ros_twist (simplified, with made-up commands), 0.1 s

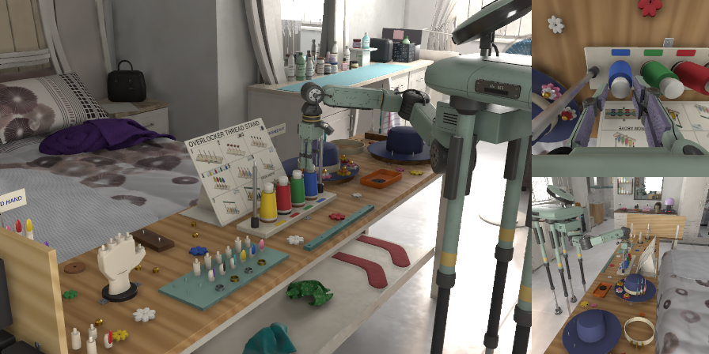R 714 133 152, 0 0 -100, -31 95 0, 40. Base. Camera -827 1458 786, 76 -56 -32, -59 -81 0

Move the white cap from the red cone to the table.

twist: {linear: {x: -0.010, y: 0.019, z: 0.099}, angular: {x: 0.00, y: 0.00, z: 0.00}}
gripper: {position: 0.040}
cmd_vel: {linear: {x: 0.000, y: 0.000}, angular: {z: 0.00}}
